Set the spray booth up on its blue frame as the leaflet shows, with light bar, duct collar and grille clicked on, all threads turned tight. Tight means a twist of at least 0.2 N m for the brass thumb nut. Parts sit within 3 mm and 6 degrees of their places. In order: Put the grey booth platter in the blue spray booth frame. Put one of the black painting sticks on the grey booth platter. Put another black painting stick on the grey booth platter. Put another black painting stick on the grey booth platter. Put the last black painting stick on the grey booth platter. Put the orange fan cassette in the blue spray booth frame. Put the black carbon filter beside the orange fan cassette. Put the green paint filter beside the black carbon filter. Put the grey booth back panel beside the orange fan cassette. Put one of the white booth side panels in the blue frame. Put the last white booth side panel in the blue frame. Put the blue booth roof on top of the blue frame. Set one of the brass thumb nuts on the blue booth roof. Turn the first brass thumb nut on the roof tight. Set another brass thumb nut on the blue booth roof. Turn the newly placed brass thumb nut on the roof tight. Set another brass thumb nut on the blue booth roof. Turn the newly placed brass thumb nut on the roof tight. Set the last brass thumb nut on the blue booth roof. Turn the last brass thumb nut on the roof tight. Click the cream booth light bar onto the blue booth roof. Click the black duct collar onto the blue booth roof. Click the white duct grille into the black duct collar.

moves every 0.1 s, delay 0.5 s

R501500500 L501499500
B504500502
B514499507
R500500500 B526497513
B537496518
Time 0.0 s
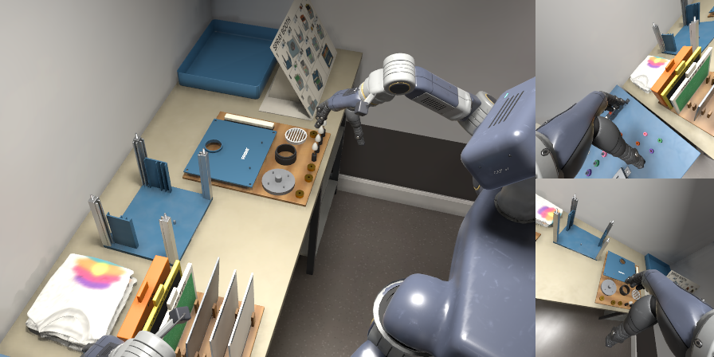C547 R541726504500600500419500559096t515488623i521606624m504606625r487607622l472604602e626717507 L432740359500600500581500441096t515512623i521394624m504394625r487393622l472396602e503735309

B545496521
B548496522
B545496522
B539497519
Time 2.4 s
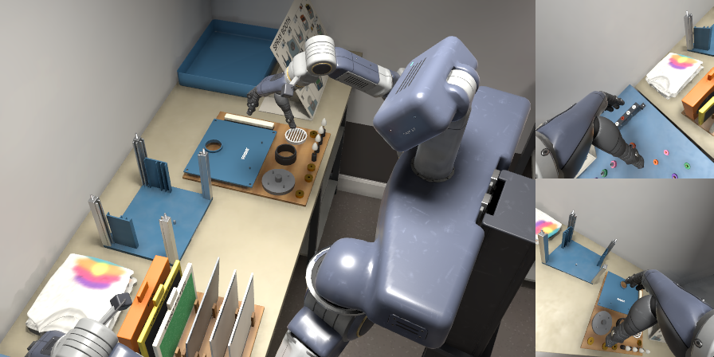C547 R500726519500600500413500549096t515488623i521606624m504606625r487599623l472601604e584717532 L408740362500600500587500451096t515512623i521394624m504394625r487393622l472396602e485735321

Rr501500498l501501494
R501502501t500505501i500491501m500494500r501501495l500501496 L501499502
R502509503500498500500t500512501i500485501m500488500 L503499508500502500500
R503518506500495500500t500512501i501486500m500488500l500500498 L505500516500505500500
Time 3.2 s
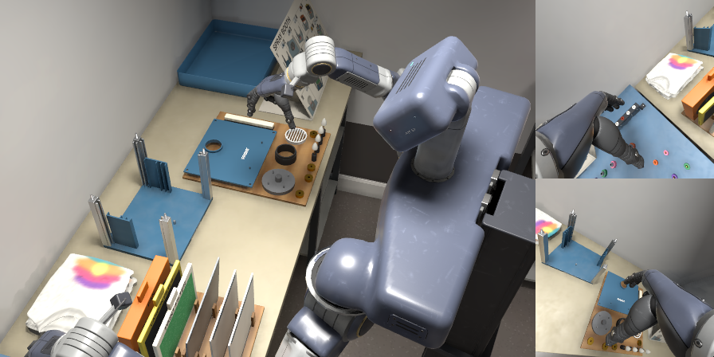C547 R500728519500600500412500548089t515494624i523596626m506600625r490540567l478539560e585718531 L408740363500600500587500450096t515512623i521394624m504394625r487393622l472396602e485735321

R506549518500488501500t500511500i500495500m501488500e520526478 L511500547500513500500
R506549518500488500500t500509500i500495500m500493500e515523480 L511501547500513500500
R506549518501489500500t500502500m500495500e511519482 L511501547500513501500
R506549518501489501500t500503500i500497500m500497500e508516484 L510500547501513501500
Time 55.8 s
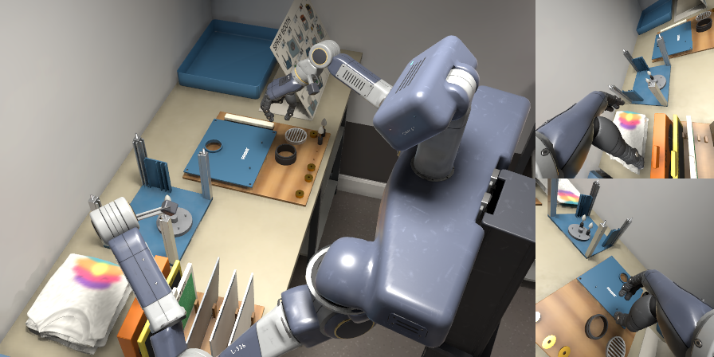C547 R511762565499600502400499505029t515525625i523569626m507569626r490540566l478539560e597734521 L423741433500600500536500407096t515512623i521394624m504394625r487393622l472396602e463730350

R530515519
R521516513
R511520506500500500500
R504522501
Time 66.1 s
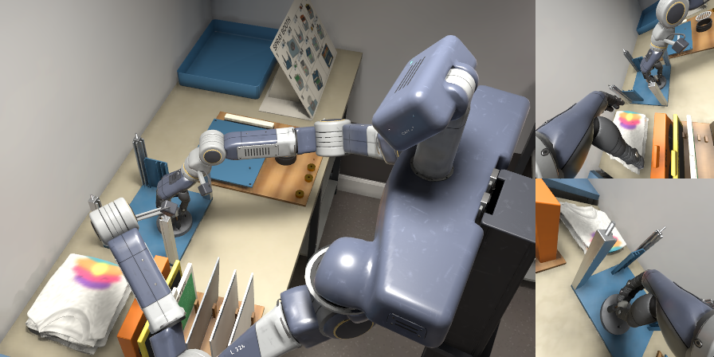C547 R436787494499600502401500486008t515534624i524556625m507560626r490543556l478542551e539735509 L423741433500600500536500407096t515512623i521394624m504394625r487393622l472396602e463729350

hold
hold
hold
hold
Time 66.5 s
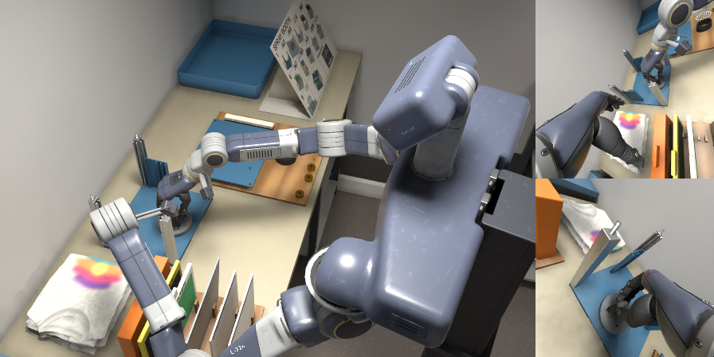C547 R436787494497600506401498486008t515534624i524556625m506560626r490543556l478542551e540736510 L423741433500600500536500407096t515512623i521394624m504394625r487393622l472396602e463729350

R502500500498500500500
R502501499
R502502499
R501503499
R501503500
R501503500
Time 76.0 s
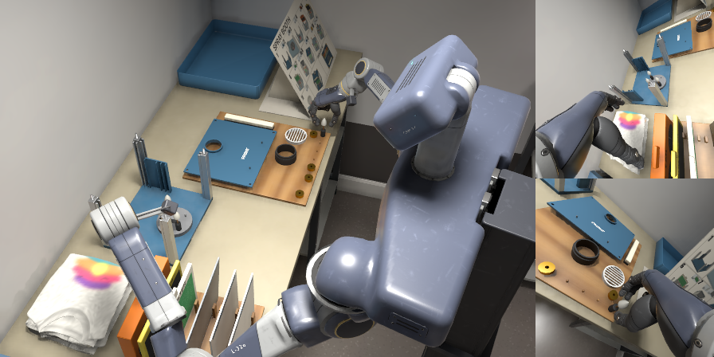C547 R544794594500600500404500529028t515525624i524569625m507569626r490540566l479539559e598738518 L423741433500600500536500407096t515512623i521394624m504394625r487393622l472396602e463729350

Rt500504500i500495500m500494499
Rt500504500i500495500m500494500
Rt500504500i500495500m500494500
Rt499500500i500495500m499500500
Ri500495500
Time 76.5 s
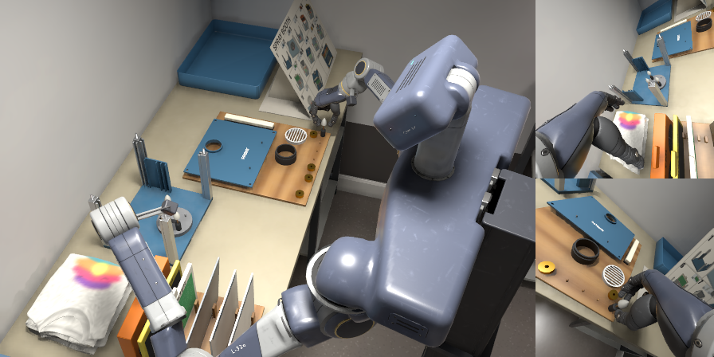C547 R544794594500600500404500529019t515530624i524565625m507564626r490540566l479539559e598738518 L423741433500600500536500407096t515512623i521394624m504394625r487393622l472396602e463729350

Rt500500499i500494500m500501499
Rt501507498i499499499m500496498
Rt502512497i499498498m500494498r500501498l500500498
Rr500500497l501500497
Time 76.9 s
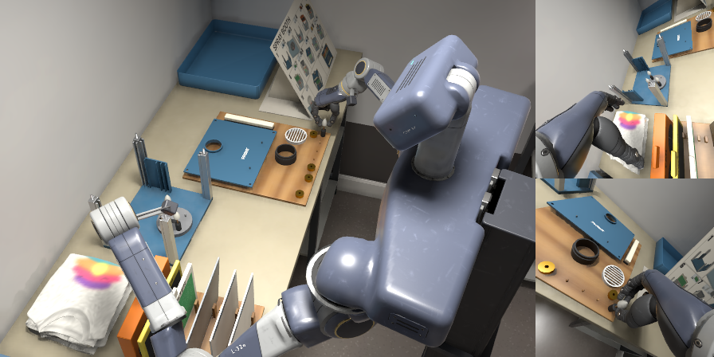C547 R544794594500600500404500529012t515531625i524559626m507560626r490540566l479539559e598738518 L423741433500600500536500407096t515512623i521394624m504394625r487393622l472396602e463729350

Ri499496498m500494498r500500497
Rt500509498i499496499r500500497l501501498
Rr500500497l501500498
Rr500500497l500500498
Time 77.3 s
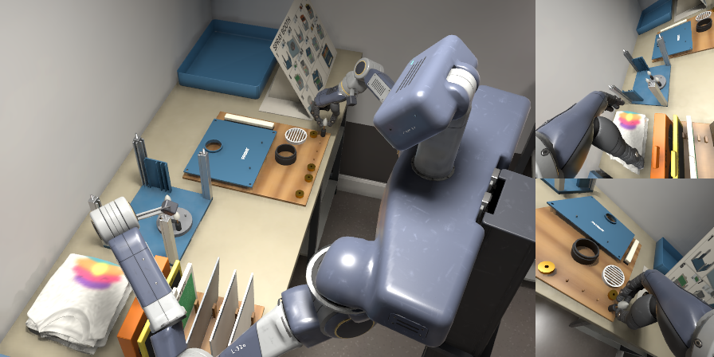C547 R544794594500600500404500529010t515532624i524557625m506560625r490540565l478539559e598738518 L423741433500600500536500407096t515512623i521394624m504394625r487393622l472396602e463729350

hold
R500498499r500501497l500500498
R500491499e504496502
R500482498r500501498l500501498e507494502
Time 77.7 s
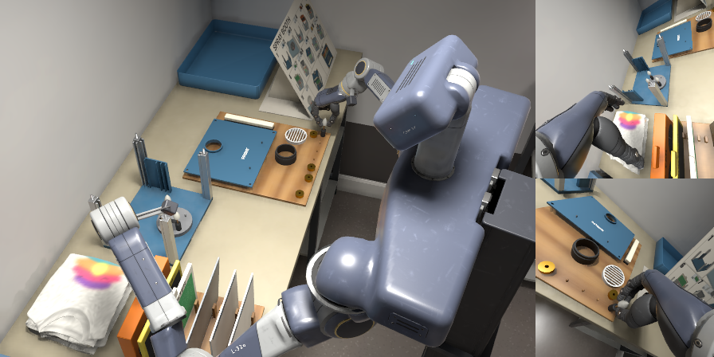C547 R544794594500600500404500529010t516533625i524557625m506560625r490540562l479540555e598738518 L423741433500600500536500407096t515512623i521394624m504394625r487393622l472396602e463729350

R500476496
R497474493r500501498l500501499
R490480486
R482488476
R475492466r499502499l500501499
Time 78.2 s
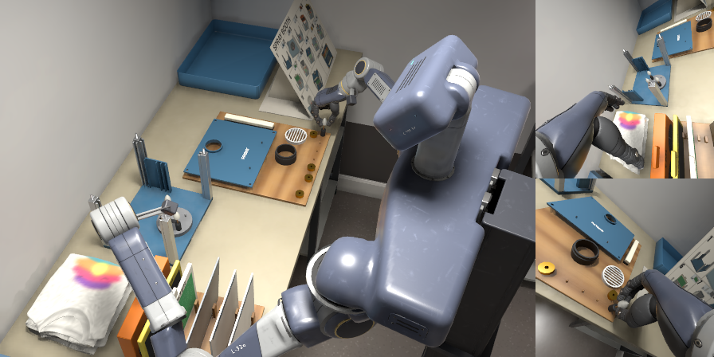C547 R544792594500600500404500529010t515533625i524557625m506560626r490541558l479540553e600737519 L423741433500600500536500407096t515512623i521394624m504394625r487393622l472396602e463730350

R470492460e504512488
R468492458t500511496i499496498m499492497e502511489
R468491457t500513496i499495498e499511491
R468491457e496510493
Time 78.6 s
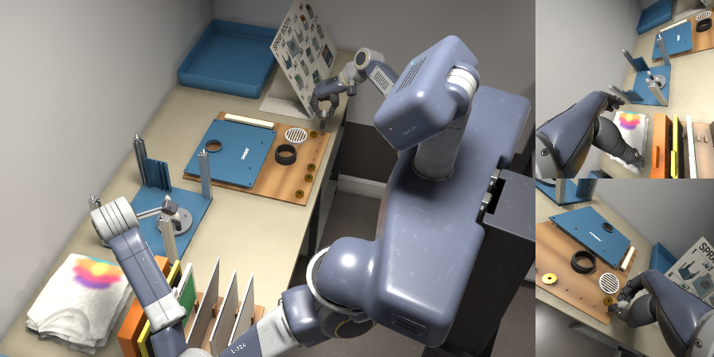C547 R540783590500600500404500529010t515533625i524557625m506560626r490542556l478541552e602738517 L423741433500600500536500407096t515512623i521394624m504394625r487393622l472396602e463730350

R468492458e493508495
R468492458m500491496e491507497
R468492457e489506499
R468492458e486505501
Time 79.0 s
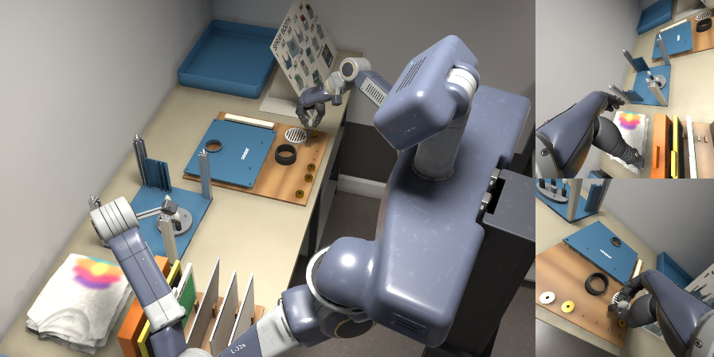C547 R527779573500600500404500529009t515533624i524557625m506559626r490543556l478542551e603744511 L423741433500600500536500407096t515512623i521394624m504394625r487393622l472396602e463730350

R467492459e482503503
R465494459e479502504
R465495460t500509497i499497499m500493497e476501506
R464496461e472500507
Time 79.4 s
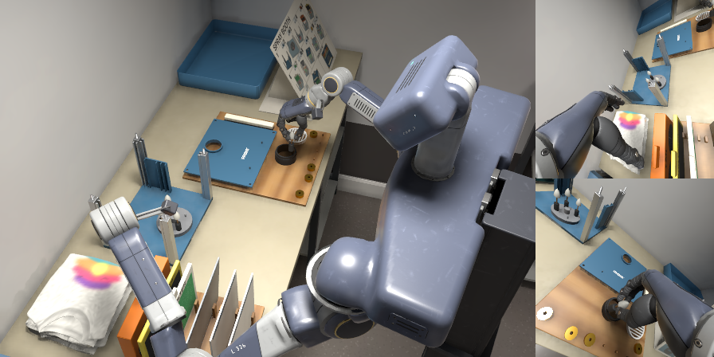C547 R512776554500600500404500530009t515534624i524556625m506559626r490543556l478542551e600747510 L423741433500600500536500407096t515512623i521394624m504394625r487393622l472396602e463730350

R463497462t499509498e469498507
R462497463500500501500e466496506
R462498464e463495505
R461499465e460494503
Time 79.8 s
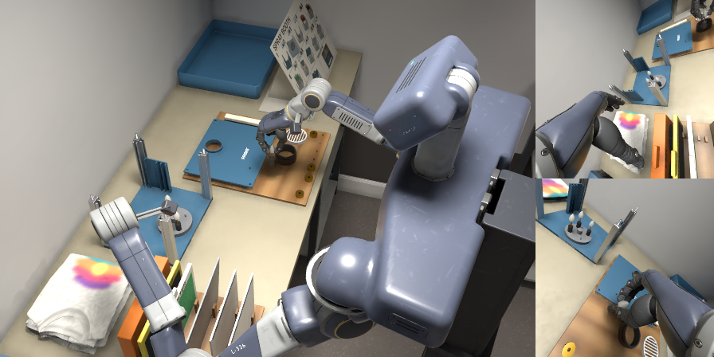C547 R496773536500600500404500529009t515534624i524556625m506559626r490543556l478542551e591748511 L423741433500600500536500407096t515512623i521394624m504394625r487393622l472396602e463729350

R460499466e458492501
R458500470e456489499
R455502476t500511496m500492496e455487496
R453504487t501513496i499496499m500491496e456485494
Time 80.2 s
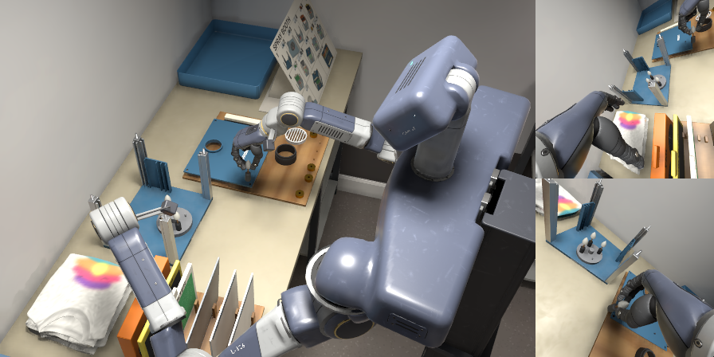C547 R479772520500600500404500529010t515533625i523556625m506560626r490543556l478542551e576747514 L423741433500600500536500407096t515512623i521394624m504394625r487393622l472396602e463730350

R454506497e459484493
R463508502
R474510504t500513496
R486517504
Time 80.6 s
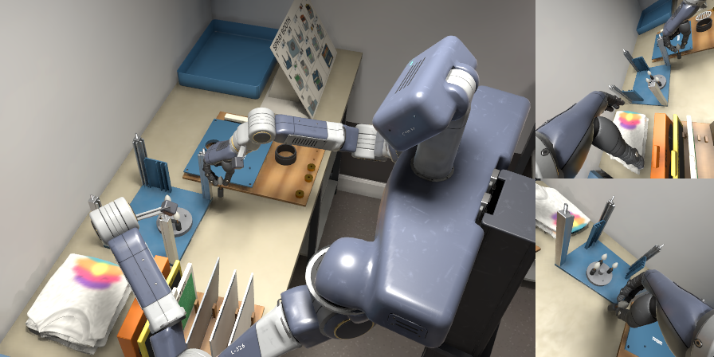C547 R460772506500600500404500529010t515533625i523556625m506560626r490543556l478542551e557742514 L423741433500600500536500407096t515512623i521394624m504394625r487393622l472396602e463729350

R496523502
R501521501
R502514501t500509497i500498499m499492496
R502508501
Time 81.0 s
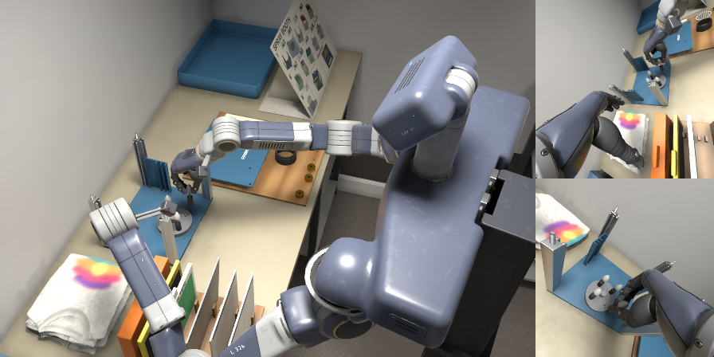C547 R441776504500600500404500529009t515533624i523556625m507559626r490543556l478542551e543737511 L423741433500600500536500407096t515512623i521394624m504394625r487393622l472396602e463730350

R501505500
Rm500493497
hold
hold
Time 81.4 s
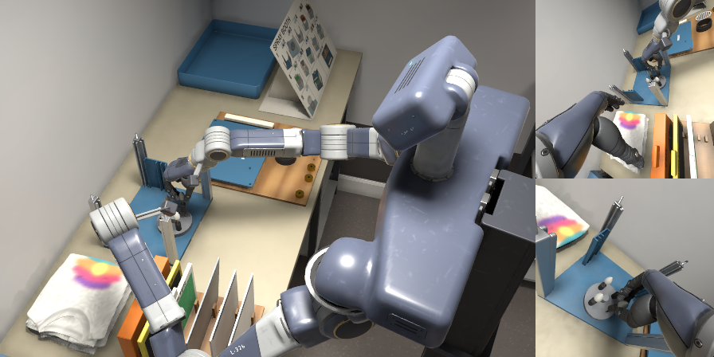C547 R439784505500600500404500529009t515533624i523556625m507559625r490543556l478542551e542739508 L423741433500600500536500407096t515512623i521394624m504394625r487393622l472396602e463729350

hold
hold
hold
hold
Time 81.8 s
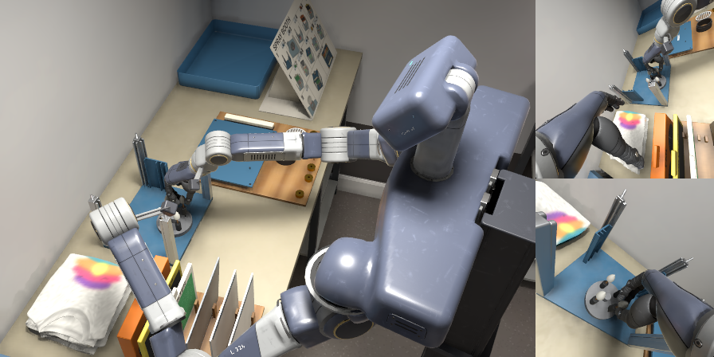C547 R439787505500600500404500529009t515533624i524556625m506559625r490543556l478542551e543740508 L423741433500600500536500407096t515512623i521394624m504394625r487393622l472396602e463730350

hold
R502499500
R502499501
R502500501
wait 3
R501499499501500499500
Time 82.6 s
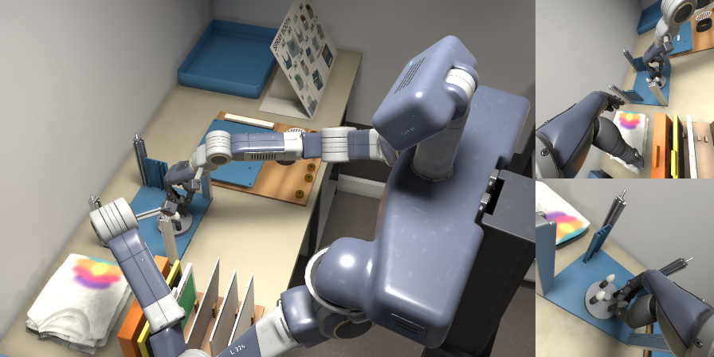C547 R439786505499600500404500529010t515533624i524556625m506559625r490543556l478542551e543740508 L423741433500600500536500407096t515512623i521394624m504394625r487393622l472396602e463730350

R501500498504500497500
R501501499504500496500
R501503499
R501504499
R502503500
R502503500
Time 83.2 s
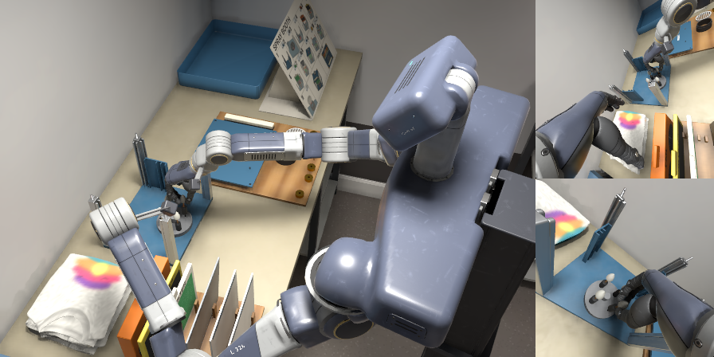C547 R439787505501600501404500529010t515533624i524556625m506559625r490543556l478542551e542739508 L423741433500600500536500407096t515512623i521394624m504394625r487393622l472396602e463729350

R501503500
R501503500
R501503500
R501502500
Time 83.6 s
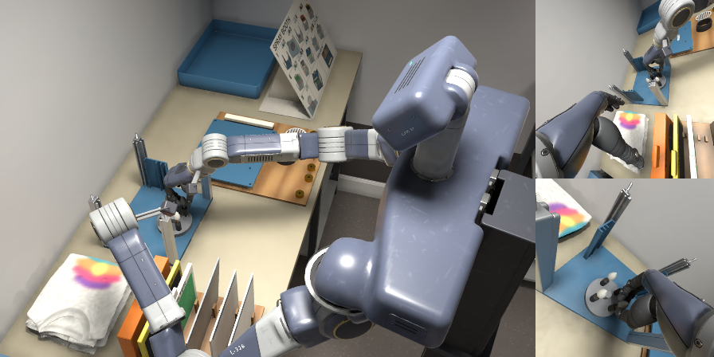C547 R439788505504600504404502529010t515533624i524556625m506559625r490543556l478542551e541739507 L423741433500600500536500407096t515512623i521394624m504394625r487393622l472396602e463730350

hold
hold
hold
hold
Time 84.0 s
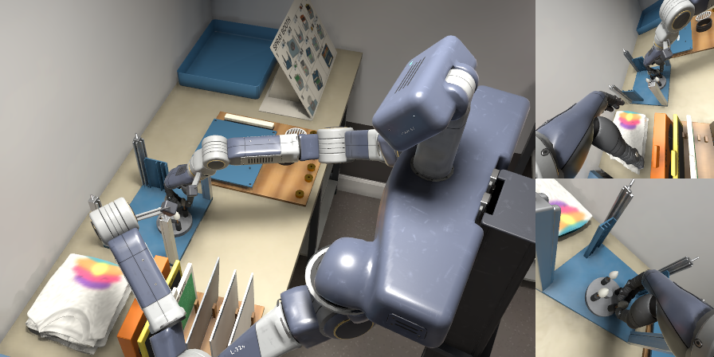C547 R439790505504600504404502529010t515533624i524556625m506559625r490543556l478542551e541740507 L423741433500600500536500407096t515512623i521394624m504394625r487393622l472396602e463730350

hold
R502500500t500505499i500499500m500496498
Rt501500500i500499500m500499500
Rt500498500i500502500m500501500
R501499500t500497500i500503500m500503500
Rt500497500i500505500m500504500
Rt500494500i500509500m500507500r500499502l500499501
Rt500496500r501496504l501497503
Rr500499505l500499504
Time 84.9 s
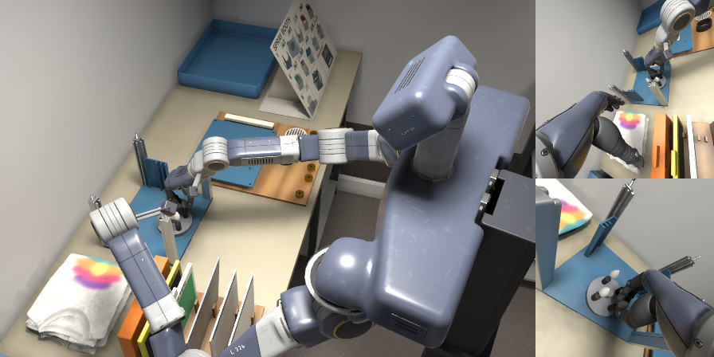C547 R439790505504600504404502529011t516532625i524556625m506560626r490543556l478542551e541740507 L423741433500600500536500407096t515512623i521394624m504394625r487393622l472396602e463729350

Rr500499503l501499503
Rr500501505l501499505
hold
Rl500500504
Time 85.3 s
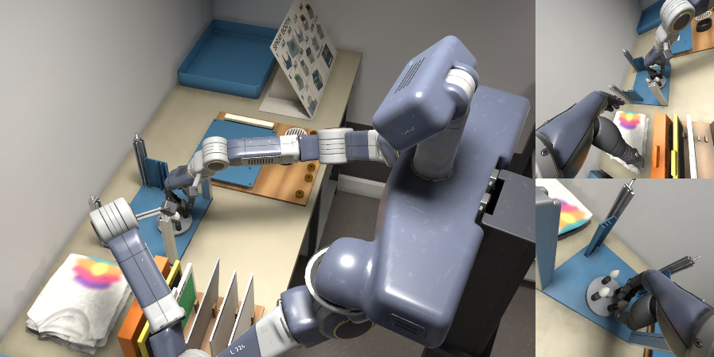C547 R439790505504600504404502529023t515527625i524564625m506566625r490542557l478541551e541740507 L423741433500600500536500407096t515512623i521394624m504394625r487393622l472396602e463730350

Rr500500502
Rl500500501
Rr500499501
R501496500r500499501
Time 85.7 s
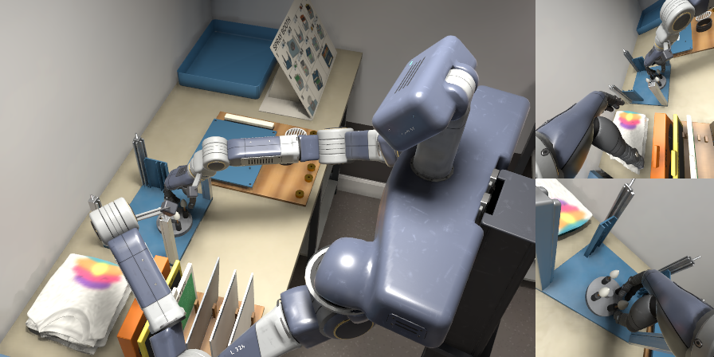C547 R439790505504600504404502529027t515525625i524567625m506568625r490541563l479539557e541740507 L423741433500600500536500407096t515512623i521394624m504394625r487393622l472396602e463730350

R501489500e498494504
R501479500e497491506
R502470499e496489507
R501462499e495486507
R501458500e493484507
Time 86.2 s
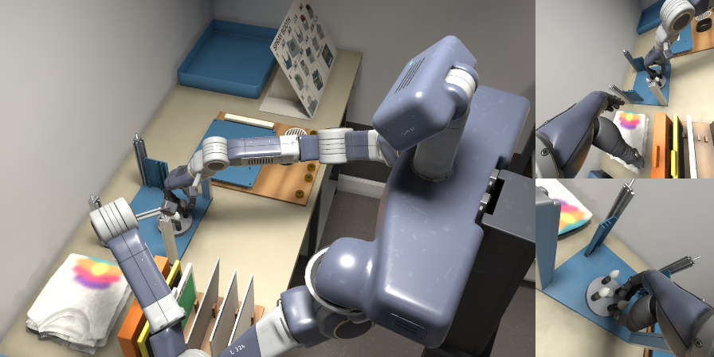C547 R439790505504600504404502529027t515525625i524567625m506568625r490541566l478539560e541740507 L423741433500600500536500407096t515512623i521394624m504394625r487393622l472396602e463730350

R501460500e493484506
R501468500e493485505
R501477499
R502485500
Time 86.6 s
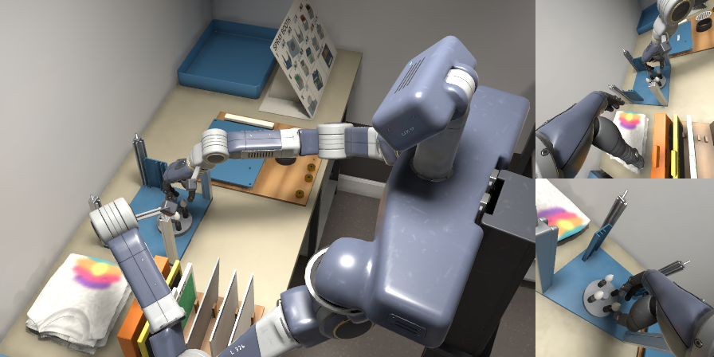C547 R439780505504600504404502529027t515525625i524567625m506568625r490540566l478539560e540735510 L423741433500600500536500407096t515512623i521394624m504394625r487393622l472396602e463730350

R501490500
R501494500
R501496499
hold
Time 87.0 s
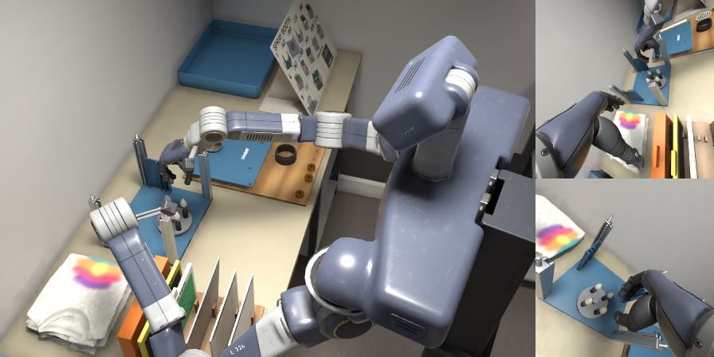C547 R439764505504600504404502529027t515525625i524567625m506568625r490540566l478539560e538729513 L423741433500600500536500407096t515512623i521394624m504394625r487393622l472396602e463730350

hold
hold
B501497501
B503490504
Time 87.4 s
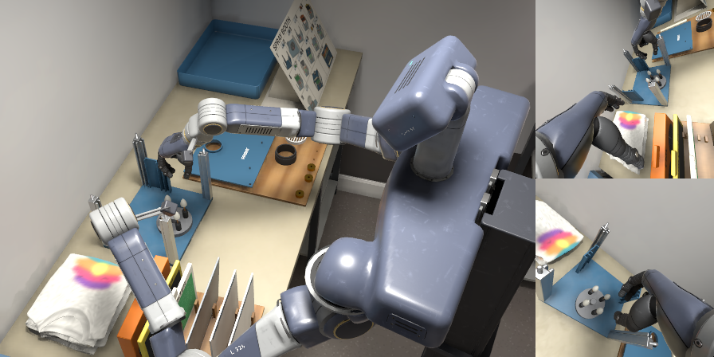C547 R439761505504600504404502529027t515525625i524567625m506568625r490540566l478539560e537728513 L423741433500600500536500407096t515512623i521394624m504394625r487393622l472396602e463730350

B506479509
B509468514
B512458518
B515450521
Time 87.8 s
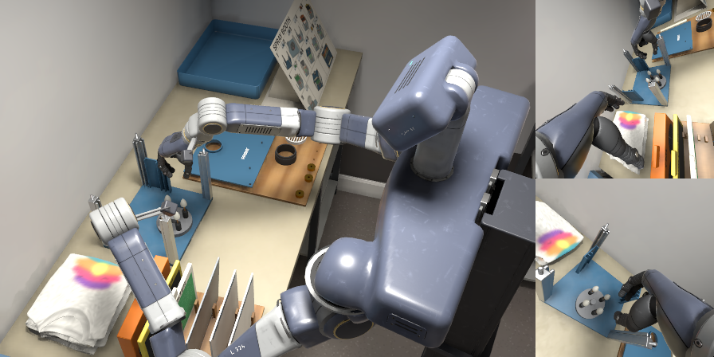C547 R439760505504600504404502529027t515525625i524567625m506568625r490540566l478539560e537728513 L423741433500600500537500407096t515512623i521394624m504394625r487393622l472396602e463730351

B517444523
B518441525
B519440526
B519440526
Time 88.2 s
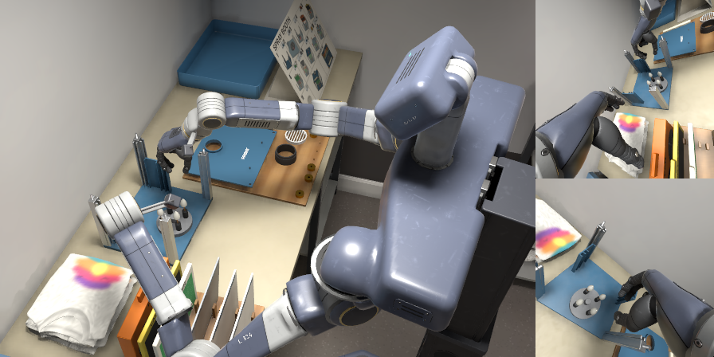C547 R438760513504600504403502526027t515525625i524567625m506568625r490540566l478539560e536728525 L425741440500600500540500408096t515512623i521394624m504394625r487393622l472396602e468729360

B518442525
B516446523
B514452520
B512461517
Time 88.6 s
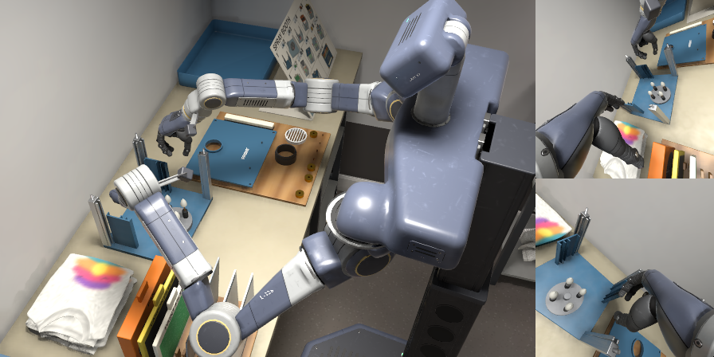C547 R436761530503600504402502518027t515525625i524567625m506568625r490540566l478539560e532728549 L428741456500600500547500412096t515512623i521394624m504394625r487393622l472396602e477729379

B509471513
B505481508
B502492504
hold
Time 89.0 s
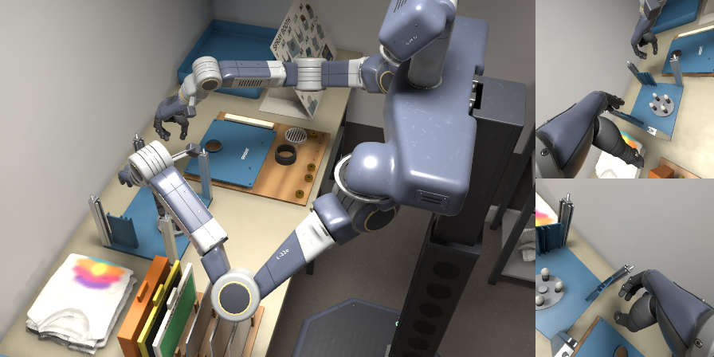C547 R432761545503600504401502511027t515525625i524567625m506568625r490540566l478539560e527728570 L430741471500600500553500415096t515512623i521394624m504394625r487393622l472396602e485730397

hold
hold
hold
R501500503
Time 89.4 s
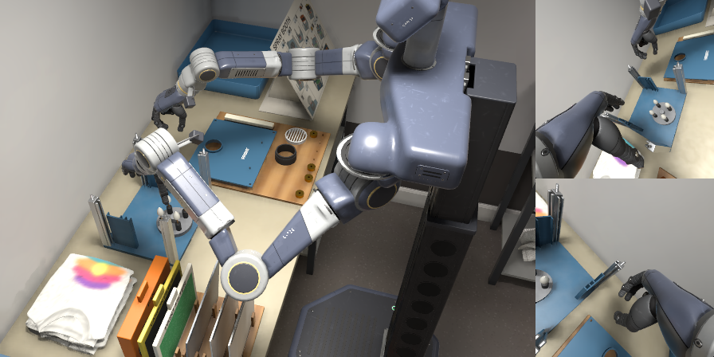C547 R430761550503600504400502508027t515525625i524567625m506568625r490540566l478539560e524728578 L430741476500600500556500417096t515512623i521394624m504394625r487393622l472396602e487730403

hold
hold
hold
hold
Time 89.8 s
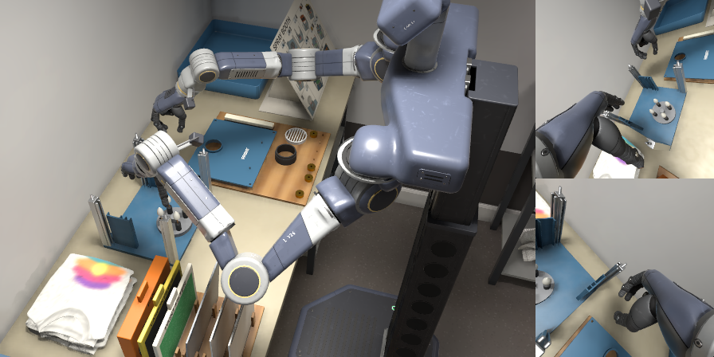C547 R430760549503600505400502508027t515525625i524567625m506568625r490540566l478539560e524728578 L430741475500600500556500417096t515512623i521394624m504394625r487393622l472396602e487730403

hold
Li499500500m500505500r500501500
Li497500500m500529496r500518501l500505503
Li496500500m501553477r501547490l503533506
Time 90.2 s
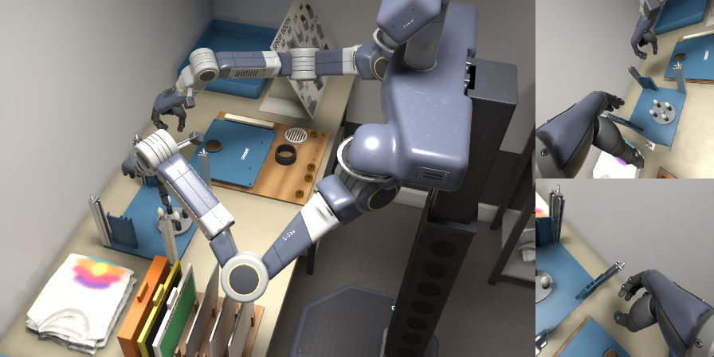C547 R430760549503600505400502508027t515525625i524567625m506568625r490540566l478539560e524728578 L430741475500600500556500417096t515512623i521394624m504394625r487393622l472396602e487730403

Li495500500m502552460r502562461l507560489
Lm502530456r502543450l507556460
Lr501516458l502528455
Lm500501489r501502481
Lm500500497l501500492
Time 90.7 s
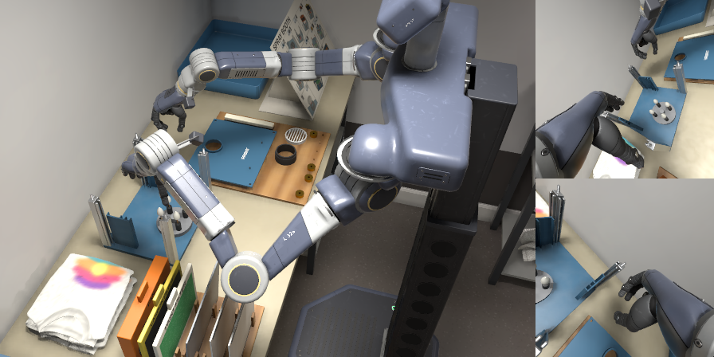C547 R430760549503600505400502508027t515525625i524567625m506568625r490540566l478539560e524728578 L430741475500600500556500417093t515512623i519394624m504414623r488406623l472400604e487730403

Lr500500498l501500498
Lr500500499l501500498
hold
Ll500500498
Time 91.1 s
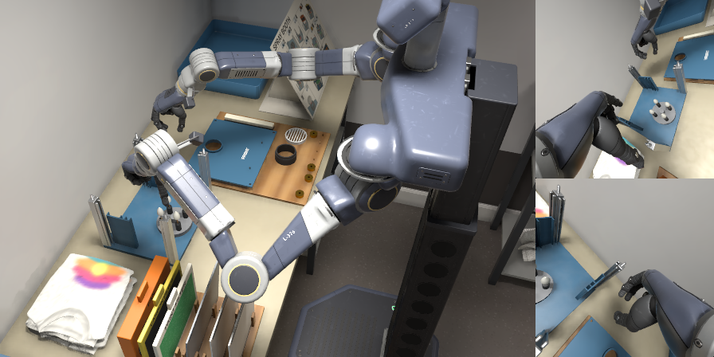C547 R430760549503600505400502508027t515525625i524567625m506568625r490540566l478539560e524728578 L430741475500600500556500417072t515512623i515395624m506456576r490459570l478462566e487730403

hold
hold
hold
hold
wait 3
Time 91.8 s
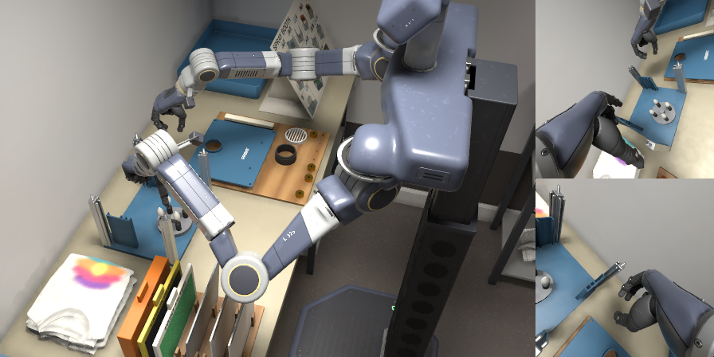C547 R430760549503600505400502508027t515525625i524567625m506568625r490540566l478539560e524728578 L430741475500600500556500417072t515512623i515395624m506456575r490460566l479461560e487730403

hold
R506497502500498500500 L501500495500502502500t500496501i500509502
R512493504500495500500 L502500490499505503500t500488502i500517502
R519489507499491500500 L502501483499508505500t500489501i500516501
R525487508498488500500 L502502476499510508500t500488500i500511500
R531484510498485501500 L502503471499512509500t500490500i500504500
R534482511499483501500 L502503469498513509500t500496500i500501500
R534481512499483500500 L502503468498514510500t500488500i501515499m500500498r500500499l500499498
R534482512498483499500e521498516 L502504467498514510500t500498500i500502500m500501500r500499500l500500499
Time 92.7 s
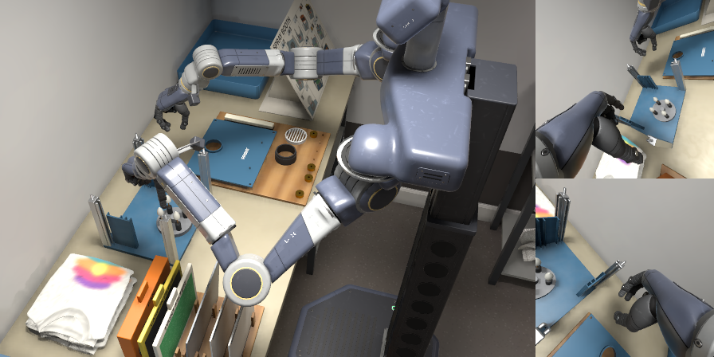C547 R435758551502600505400502500027t515525625i524567625m506568625r490540566l478539560e528729581 L430742471496600499550502413054t515502625i515410626m506456575r490460566l479461560e489731401

R533483512498484499500 L501503466498514510500t500497500i500499500r500499500
R531483511498485500500 L501503467498514510500m500500501r500500501l501500501e516503487
R526486509499487500500 L501504467498514510500e515502488
R520489507499490499500 L501504467498514510500e513503490
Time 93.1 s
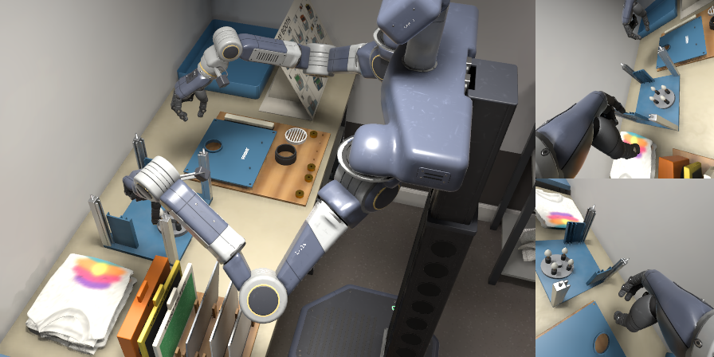C547 R448750555500600503403501476027t515525625i524567625m506568625r490540566l478539560e539731589 L430743457481598500531506405041t515492625i515418626m506456574r490460566l478461560e497735394

R514493504499493499500 L501504466498515510500e512502492
R509495503499495500500 L501504466498515510500e511501493
R506497502 L501504468498514510500e509500493
R504498501500499499500 L501504470498512509500
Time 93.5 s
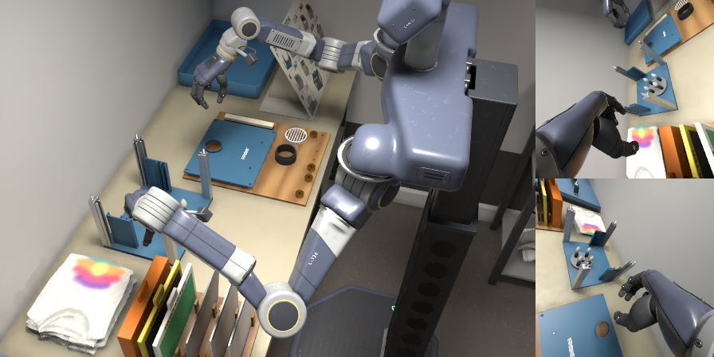C547 R461743560499600501411500455027t515525625i524567625m506568625r490540566l478539560e547731594 L429745443466594503509506401038t515489625i515417626m506456575r490460566l479461560e505737388

L501506476498510507500
L501511483499507505500
L501518491500504503500
L501522497
